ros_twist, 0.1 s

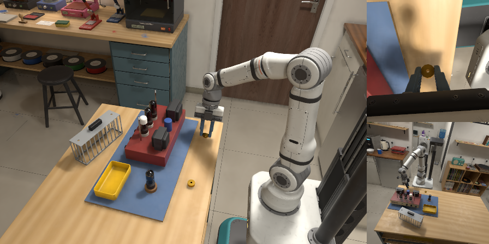R 386 -136 905, 3 29 -96, -100 1 -3, 25. Base. Camera 315 731 1698, 14 -75 -65, -98 -21 2

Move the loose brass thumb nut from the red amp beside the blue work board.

twist: {linear: {x: 0.000, y: -0.003, z: -0.006}, angular: {x: -0.69, y: 0.00, z: 0.06}}
gripper: {position: 0.014}
cmd_vel: {linear: {x: 0.000, y: 0.000}, angular: {z: 0.00}}
